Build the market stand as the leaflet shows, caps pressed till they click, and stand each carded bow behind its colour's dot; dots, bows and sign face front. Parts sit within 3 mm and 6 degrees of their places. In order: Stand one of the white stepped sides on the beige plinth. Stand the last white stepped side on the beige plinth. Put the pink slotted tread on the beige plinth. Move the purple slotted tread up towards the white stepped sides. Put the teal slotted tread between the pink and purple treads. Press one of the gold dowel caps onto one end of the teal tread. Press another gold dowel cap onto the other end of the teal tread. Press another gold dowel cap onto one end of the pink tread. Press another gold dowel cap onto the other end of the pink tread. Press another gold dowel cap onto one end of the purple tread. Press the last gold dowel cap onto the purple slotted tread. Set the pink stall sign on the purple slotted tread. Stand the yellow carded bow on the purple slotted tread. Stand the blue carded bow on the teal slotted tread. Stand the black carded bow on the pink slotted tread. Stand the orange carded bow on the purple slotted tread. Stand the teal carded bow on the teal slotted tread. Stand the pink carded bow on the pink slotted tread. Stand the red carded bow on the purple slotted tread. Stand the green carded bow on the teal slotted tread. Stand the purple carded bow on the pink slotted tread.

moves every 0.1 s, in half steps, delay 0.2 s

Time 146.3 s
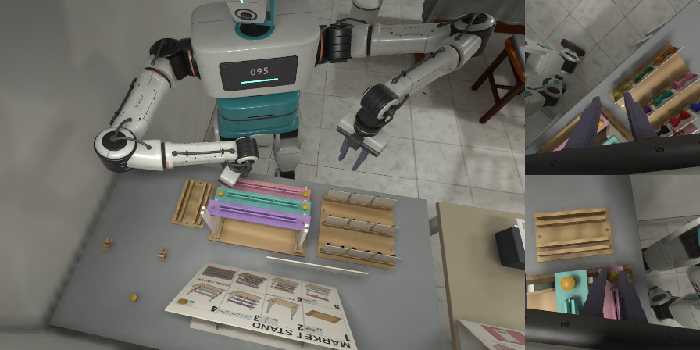C562 R468713358466593516543500590019e419630336 L567684357500600500572500431040e627609401

R500510500
R500512500
R500510500
R501510502
R500512500
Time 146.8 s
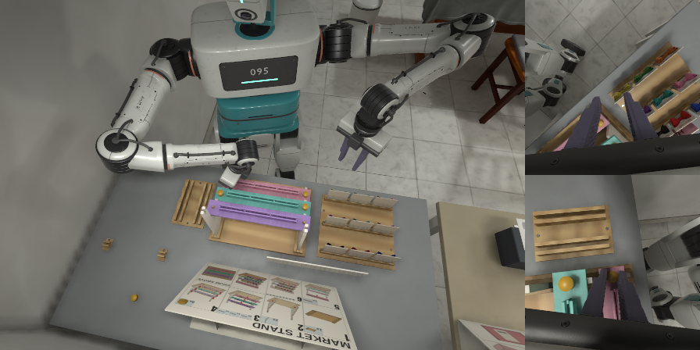C562 R468715358466593516543500590019e419631336 L567684357500600500572500431040e627610401

R498512499
R498510501
R498514501
R498520499e500506500
R496524499501500498500e496504501
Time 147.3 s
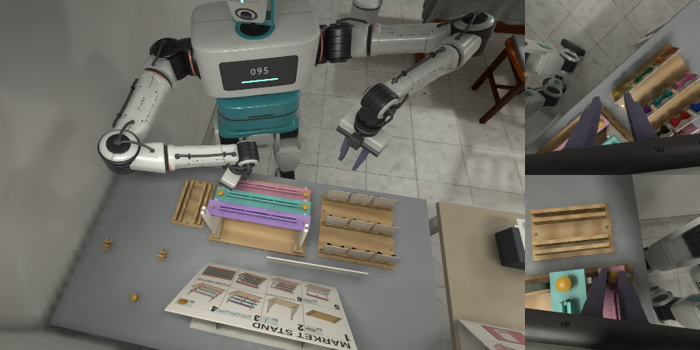C562 R468717358466593516543501590019e420632336 L567684357500600500572500431040e627609401

R496524499
R500500500500500500500
hold
R498502501
hold
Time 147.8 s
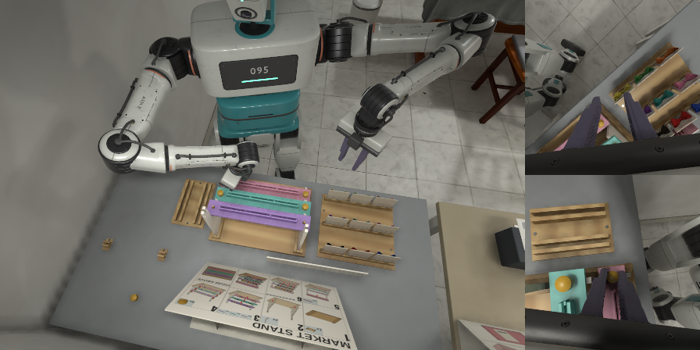C562 R468717358466593516543500590019e420632336 L567684357500600500572500431040e627609401

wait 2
R500502500500500500510
R500502500499500498506
hold
R500500500500500500500
hold
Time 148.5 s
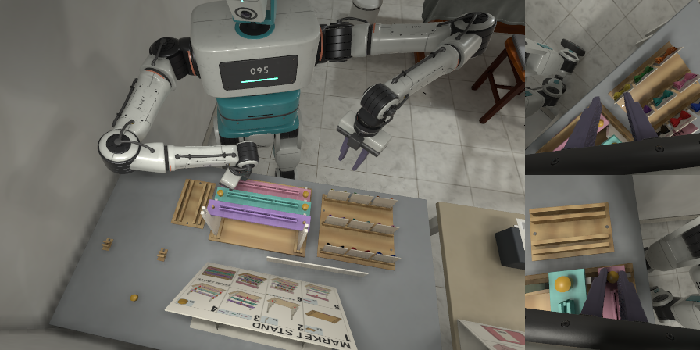C562 R468717358466593516543500590019e420632336 L567684357500600500572500431040e627609401

hold
hold
hold
R500484500
R500468500499500498500
R499476498496500493500
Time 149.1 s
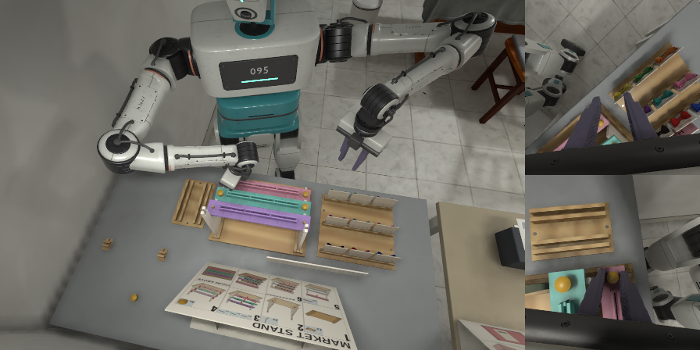C562 R468717358466593516543500590025e420632336 L567684357500600500572500431040e627609401

R498492501494500487500
R500498500493500481500
R502500499490500480500
R502500499490500480500
R502500499490500480500
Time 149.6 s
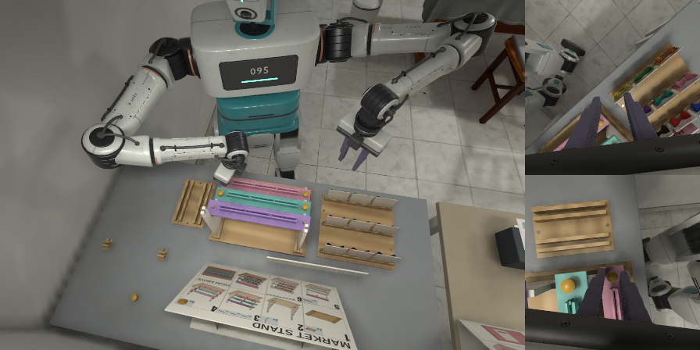C562 R468713358478597511543500590025e413629338 L567684357500600500572500431040e627609401

R500500500491500482500
R500500500493500481500
R502500499493500483500
R500500500494500487500
R500500500
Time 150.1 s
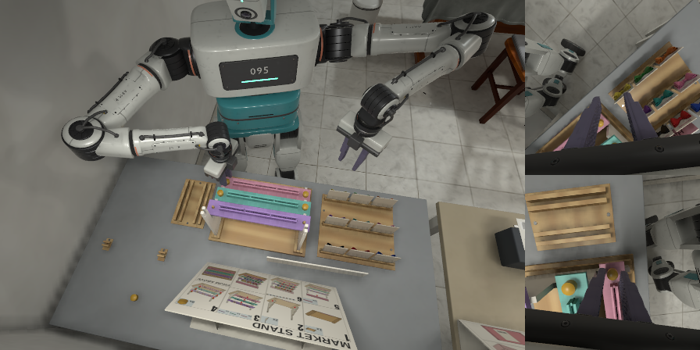C562 R468713358496600502543500590025e400629344 L567684357500600500572500431040e627609401

R500500500499500498500
hold
R500500500500500500475
hold
hold
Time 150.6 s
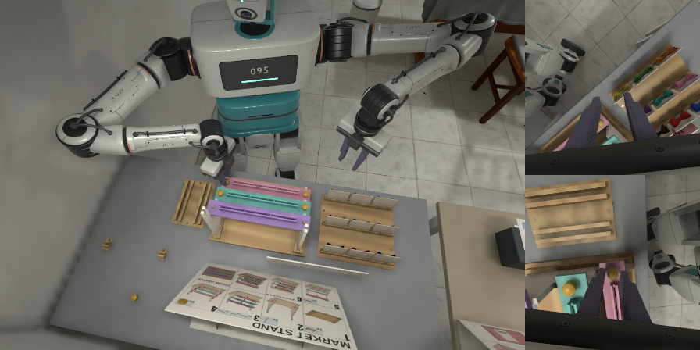C562 R468713358500600500543500590025e395630346 L567684357500600500572500431040e627609401

hold
hold
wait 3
R500502500
R500506500
R500510500
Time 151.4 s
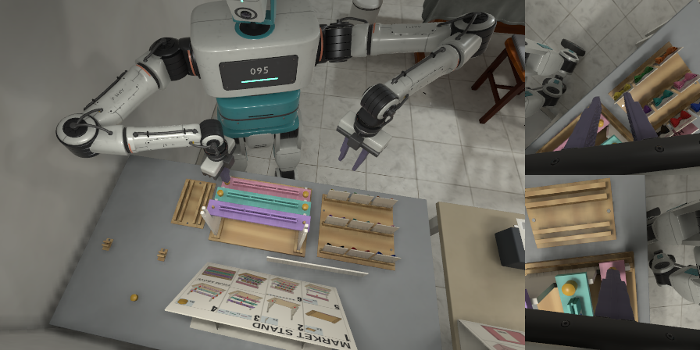C562 R468713358500600500543500590000e395630346 L567684357500600500572500431040e627609401

R498512501
R498512501
R496518501
R496522499
R496526499
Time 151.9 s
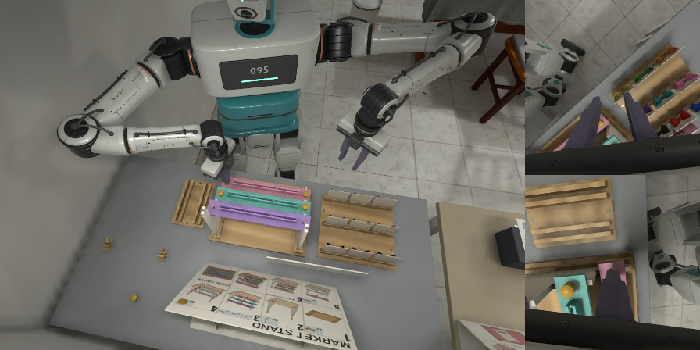C562 R468714358501600500543500590000e395631346 L567684357500600500572500431040e627609401

R496530499
R494534500
R499502498500500500500
hold
R502504499500500500500 L499498498
